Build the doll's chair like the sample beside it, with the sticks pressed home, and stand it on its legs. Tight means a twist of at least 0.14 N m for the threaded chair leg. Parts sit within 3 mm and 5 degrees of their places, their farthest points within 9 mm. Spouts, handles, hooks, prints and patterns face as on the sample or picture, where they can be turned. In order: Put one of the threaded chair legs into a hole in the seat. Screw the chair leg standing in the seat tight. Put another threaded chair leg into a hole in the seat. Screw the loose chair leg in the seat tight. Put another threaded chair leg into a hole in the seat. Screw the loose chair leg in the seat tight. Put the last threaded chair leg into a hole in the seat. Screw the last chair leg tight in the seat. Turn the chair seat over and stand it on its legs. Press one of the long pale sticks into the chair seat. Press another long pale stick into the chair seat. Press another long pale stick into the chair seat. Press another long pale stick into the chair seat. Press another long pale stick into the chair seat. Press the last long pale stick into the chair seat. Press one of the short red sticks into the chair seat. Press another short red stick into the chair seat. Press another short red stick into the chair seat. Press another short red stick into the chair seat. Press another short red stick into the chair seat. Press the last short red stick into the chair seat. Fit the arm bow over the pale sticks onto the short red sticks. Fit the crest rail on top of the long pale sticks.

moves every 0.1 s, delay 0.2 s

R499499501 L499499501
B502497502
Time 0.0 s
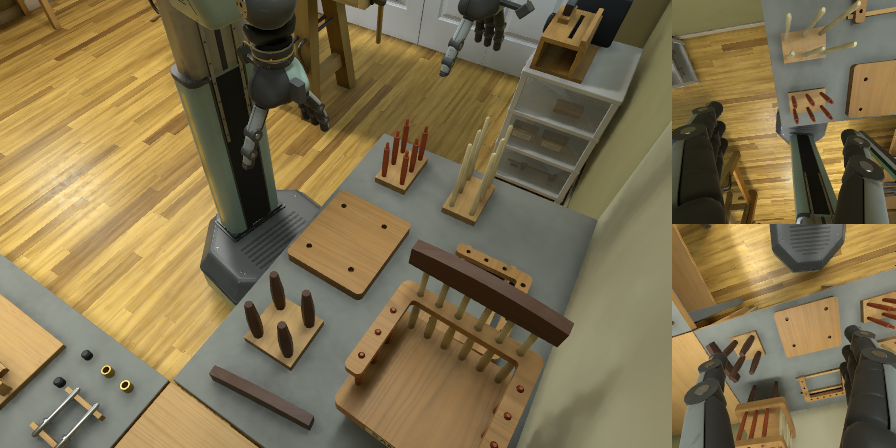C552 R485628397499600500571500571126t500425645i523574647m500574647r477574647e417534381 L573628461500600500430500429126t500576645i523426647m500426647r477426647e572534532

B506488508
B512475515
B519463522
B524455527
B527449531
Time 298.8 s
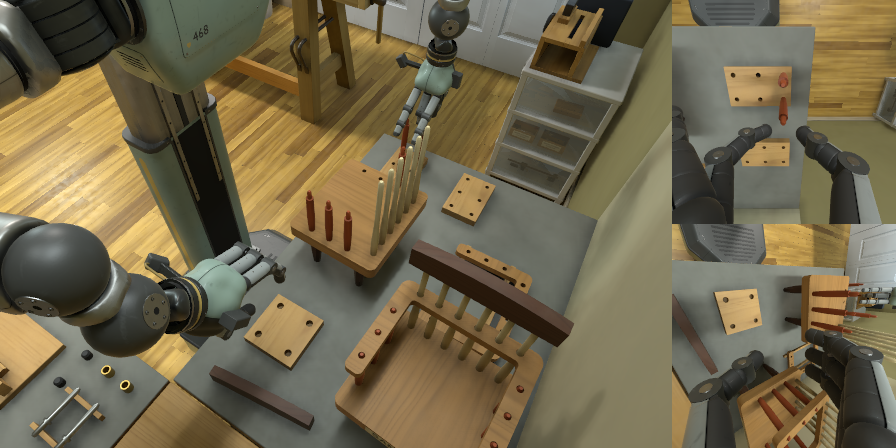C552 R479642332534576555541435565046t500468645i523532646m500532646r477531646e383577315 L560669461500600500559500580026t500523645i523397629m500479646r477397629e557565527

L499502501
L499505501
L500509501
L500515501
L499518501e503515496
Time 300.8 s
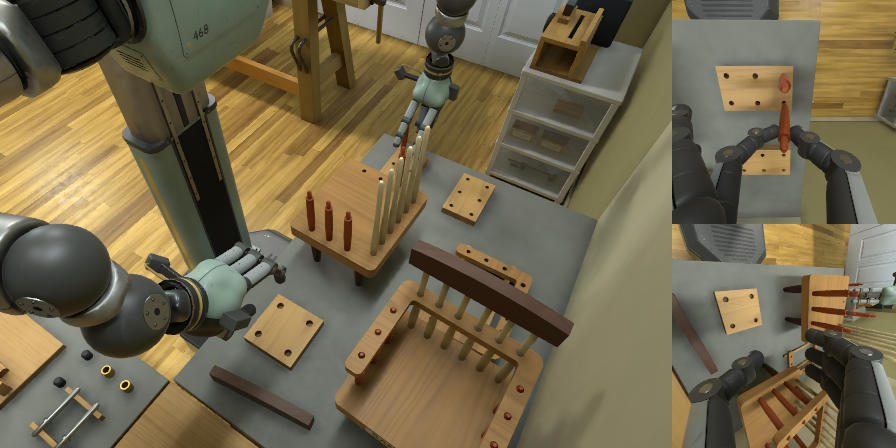C552 R480642332534576555541435565046t500468645i523532646m500532646r477531646e383576315 L560676461500600500559500581008t500514644i523403633m500488646r477402633e559571526

L499456500i500507504r500507504e495478504
L498455498i500506504r500507504e494470501
L496457495i500507504r500507504e494468497
L490465487500500501500i500506504r500507504e496469487
L483474475i500504502r500507504e501473475
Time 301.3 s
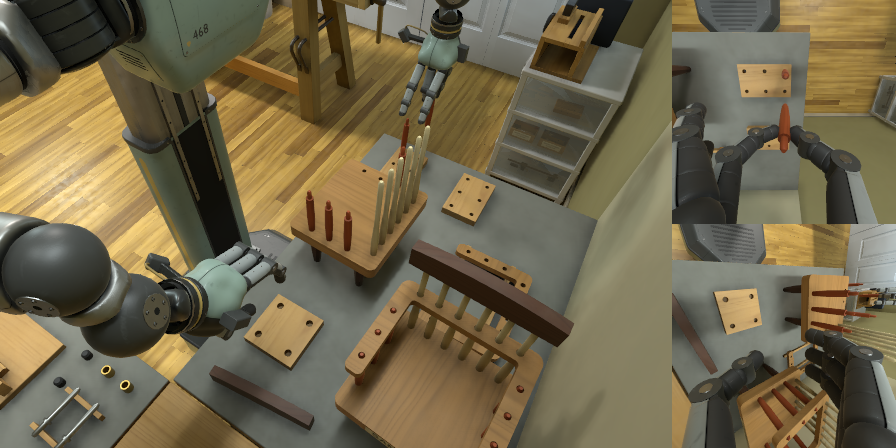C552 R480642332534576555541435565046t500468645i523532646m500532646r477531646e383576315 L560653461501600500559500580008t500514644i523412640m500488646r477413640e555559530

L475483463500499500500e506479462
L470490454499498500500e507483452
L467492451i500502501r500502501e505485447
L466493450499499501500e503489446
L466494450e499491444
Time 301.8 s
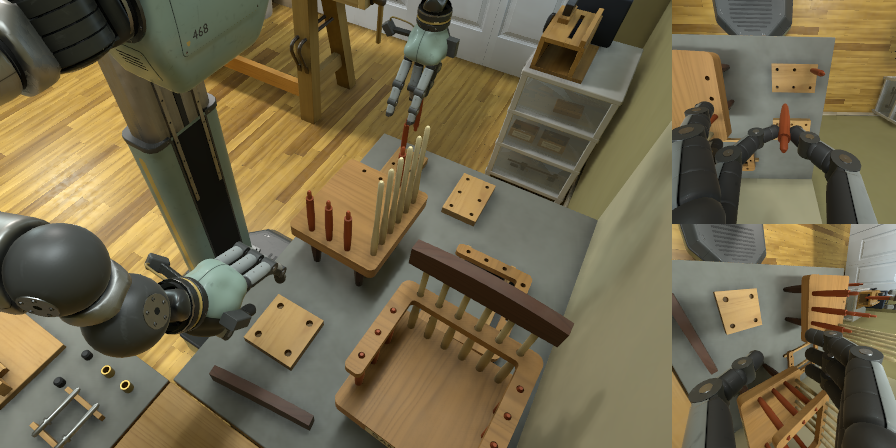C552 R480642332534576555541435565046t500468645i523532646m500532646r477531646e383576315 L550641445501600499558500581008t500514644i523418644m500488646r477421645e556546514

L467494452499499500500e496493445
L471497458498499500500e494497452
L476503466e494501460
L483507477499499501500
L491509489
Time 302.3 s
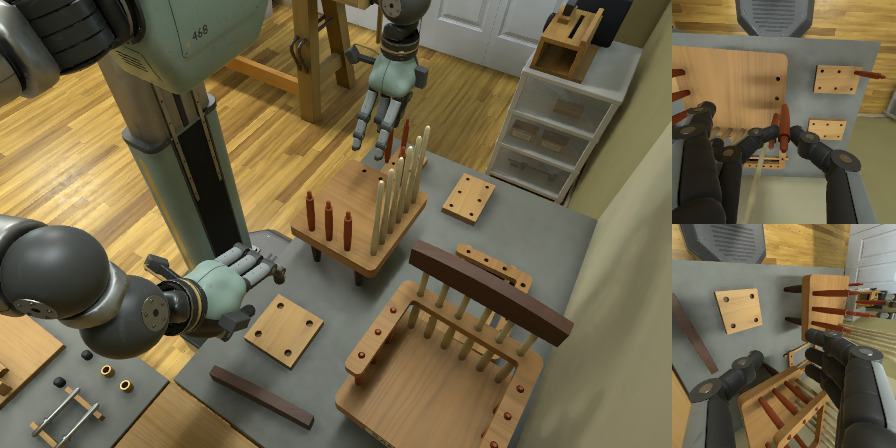C552 R479642331534576555541435565046t500468645i523532646m500532646r477531646e383576315 L531638415500600498557501582008t500514644i523420645m500488646r477422645e555541484

L497506497499500500500
L500503501
hold
hold
hold
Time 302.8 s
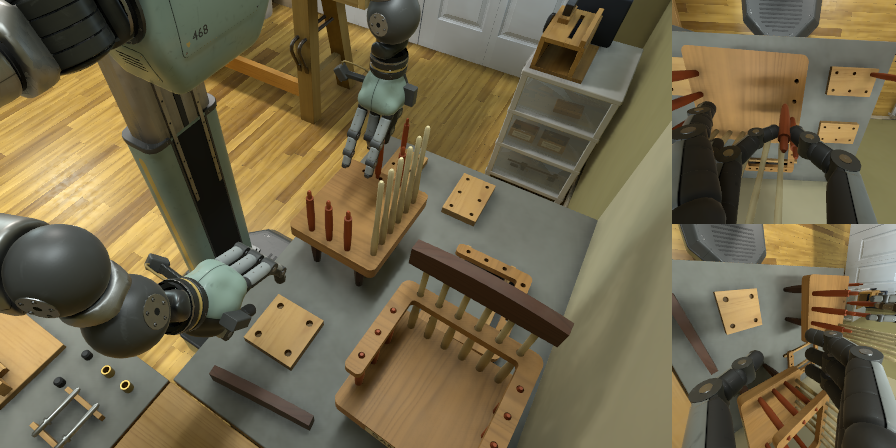C552 R480642332534576555541435565046t500468645i523532646m500532646r477531646e383576315 L528641410500600498556502583008t500514644i523420645m500488646r477422645e554543476

L502500505
L504502509
L505503512
L504504511
L502506507
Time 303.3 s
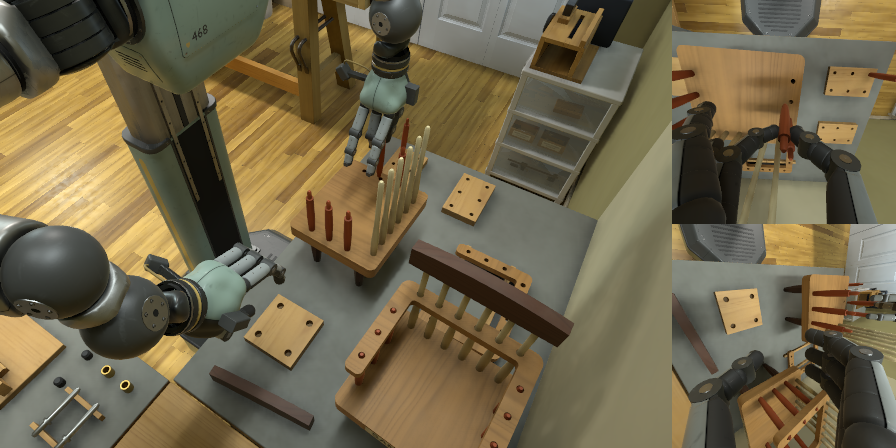C552 R479642331534576555541435565046t500468645i523532646m500532646r477531646e383576315 L529642412500600498556502583008t500514644i523420645m500488646r477422645e555543477

L500509503
L499511501
L500511501
L500506502
hold
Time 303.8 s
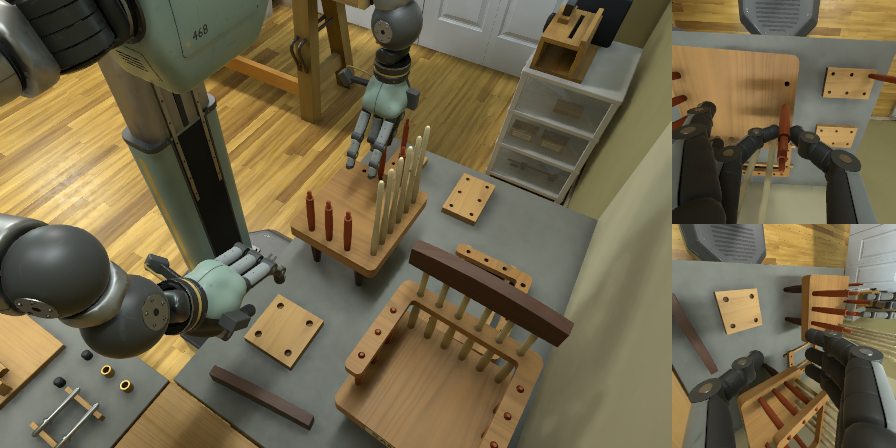C552 R479642331534576555541435565046t500468645i523532646m500532646r477531646e383576315 L530647414499600498556502583008t500514644i523420645m500488646r477422645e557546479

hold
hold
L500500501t500489496m500516493
L500502501t500496499m500506498
L500503501t500501500m500499500
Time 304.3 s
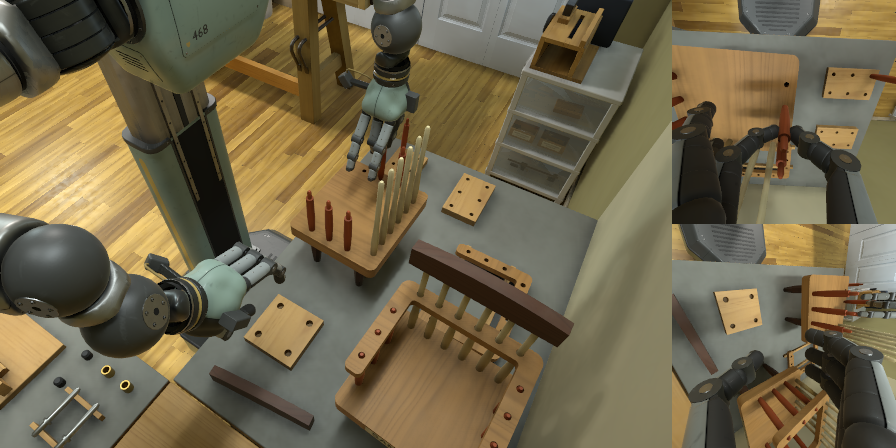C552 R479642332534576555541435565046t500468645i523532646m500532646r477531646e383576315 L530648414500600498556502583008t500514644i523420645m500488646r477422645e557547478

L500504501
L499506502t500501500
L499508502t500501500m500500499
L499513502501500500500t500503500m500498500e499504491
L498518502502500499500t500508500i500493496m500492500r500492496e500508488
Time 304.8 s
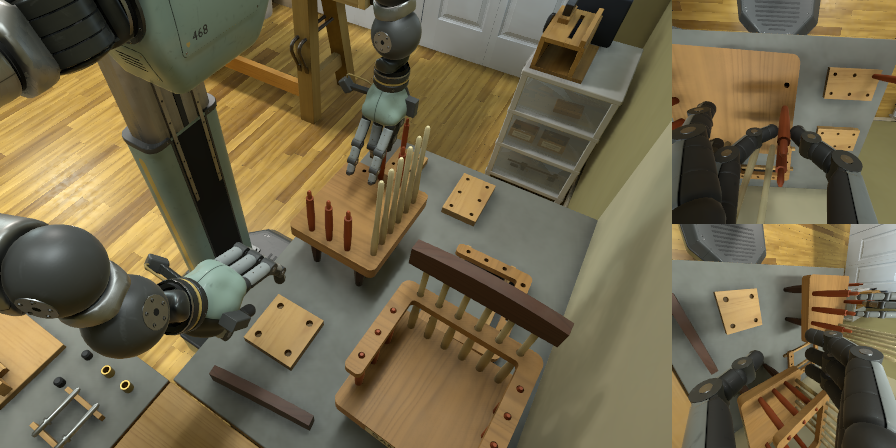C552 R479642332534576555541435565046t500468645i523532646m500532646r477531646e383576315 L530651414500600498556502583012t500516645i523420645m500486647r477422645e557548478

L497523503i500487492r500486492e502514489
L496526504t500504500i500486492m500495500r500483489e503517491
L497524504500500500500i500487491r500485489e503516493
L497521504i500490492r500489492e502514494
L498515503i500493494r500493495
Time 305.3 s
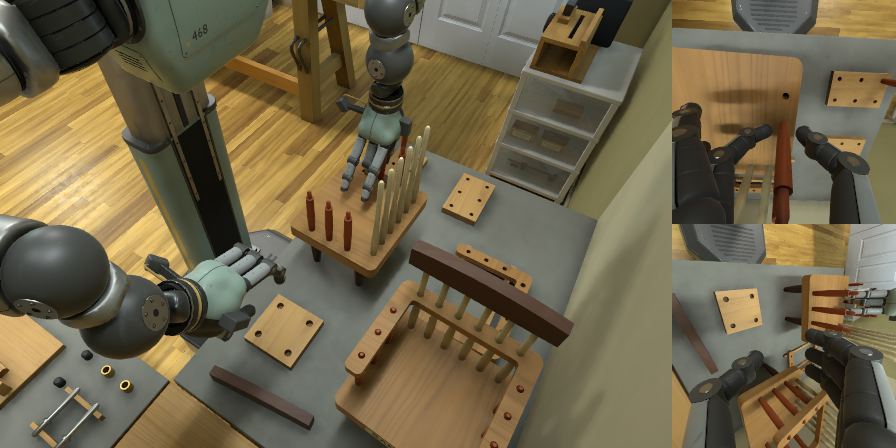C552 R479642331534576555541435565046t500468645i523532646m500532646r477531646e383576315 L529662415500600500556500583026t500523645i523407637m500479646r477407637e558554473

L499512502i500495496
L499514503r500499499
L500515504
Lr500499499
L499515504r500498498
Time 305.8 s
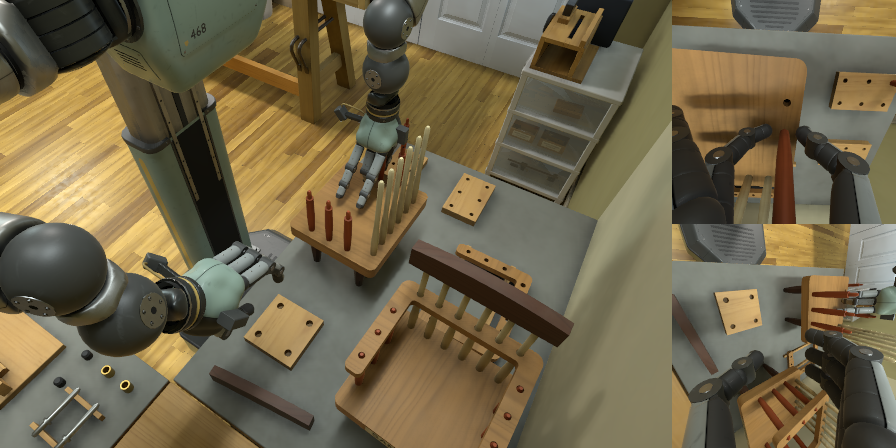C552 R479641332534576555540435565046t500468645i523532646m500532646r477531646e383576315 L528666415501600498556501583026t500523645i523397629m500479646r477398630e559558472

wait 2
L499511504
L499506504
L499495504
L499482503
L498464502
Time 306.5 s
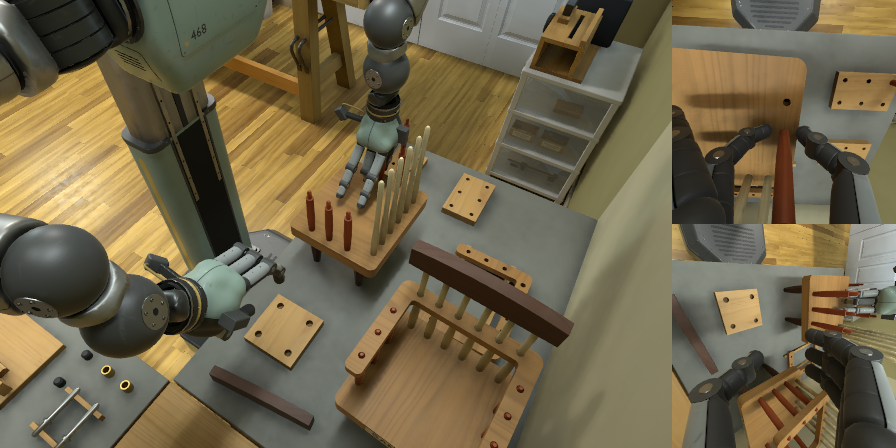C552 R479642332534576555541435565046t500468645i523532646m500532646r477531646e384576314 L528666415501600499556501583026t500523645i523397629m500479646r477399631e559558472

L498451502e493468511
L498447502e491466513
L499449502e491470514
L503457507e493477517
L507469515e497484523
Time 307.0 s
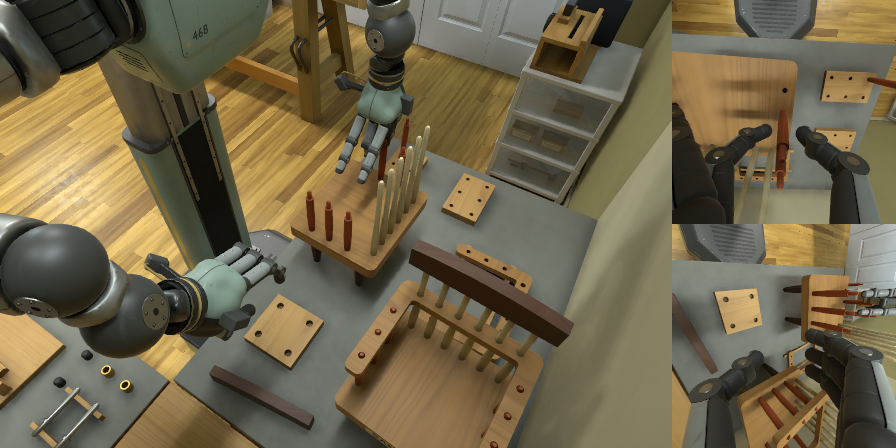C552 R479641332534576555541435565046t500468645i523532646m500532646r477531646e383576315 L528647416500600499556500583026t500523645i523397629m500479646r477399631e556545477

L512487530e503495533
L517502543e507505543
L521513552e507512550
L522518556
L523520557
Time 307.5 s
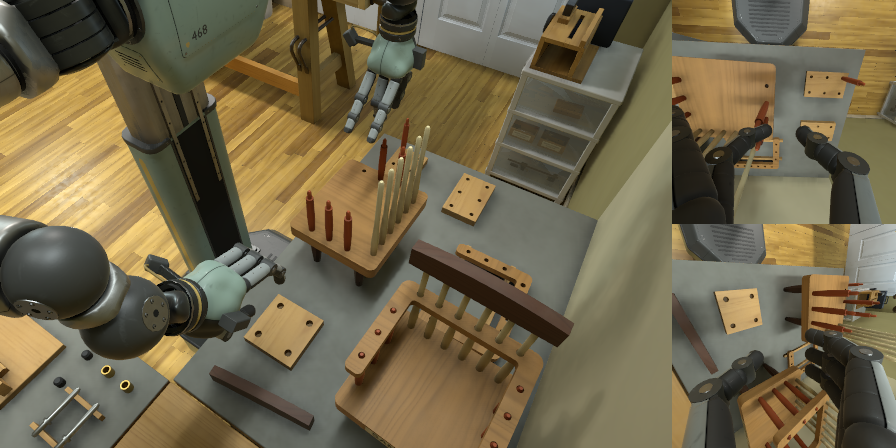C552 R479642331534576555541435565046t500468645i523532646m500532646r477531646e383576315 L533634427500600500556500583026t500523645i523397629m500479646r477399631e555539494

L522520556
L521522554e493525554
L519524547e491525546
L514529535e494524530
L508534523e498520515
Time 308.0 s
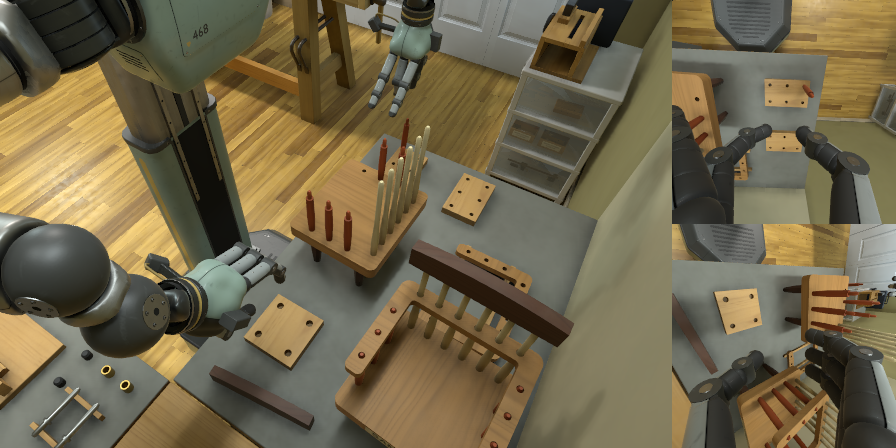C552 R480641332534576555541435565046t500468645i523532646m500532646r477531646e383576315 L545645457500600499556501583026t500523645i523397629m500479646r477399631e554551527

L504536510
L501535503
L500528501
L499518501
L499508501
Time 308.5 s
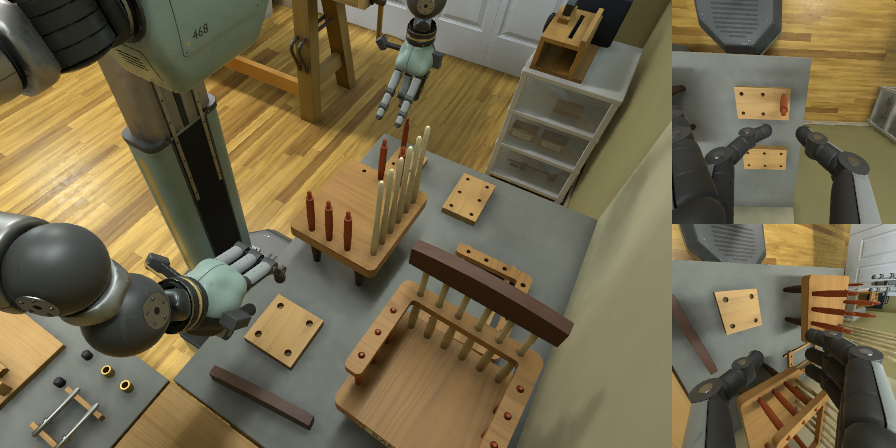C552 R480642332534576555541435565046t500468645i523532646m500532646r477531646e383576315 L550664468500600500556500583026t500523645i523397629m500479646r477399631e554563535

hold
hold
hold
L499503500
L499507500
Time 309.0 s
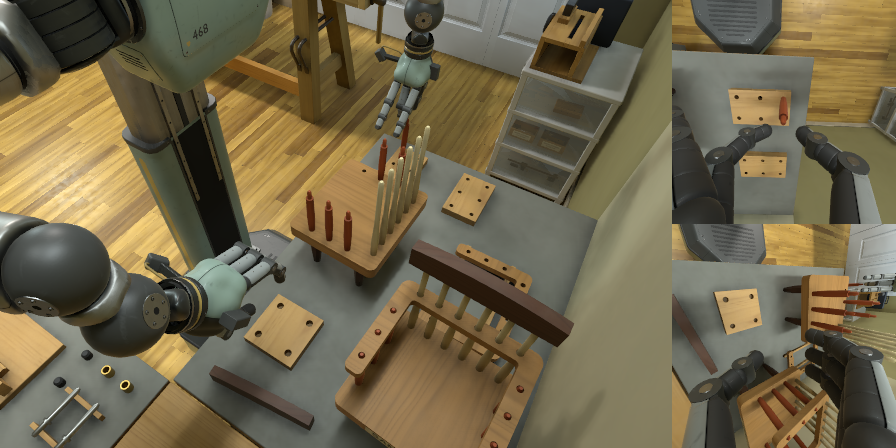C552 R479641332534576555541435565046t500468645i523532646m500532646r477531646e383576315 L550669468500600500556500583026t500523645i523397629m500479646r477399631e555565534

L499512501e503511496
L500517501500501500500e503515497
L500520501
L499518500500500500500t500498500m500501500r500498498
L499513501t500495500m500505500e503509495
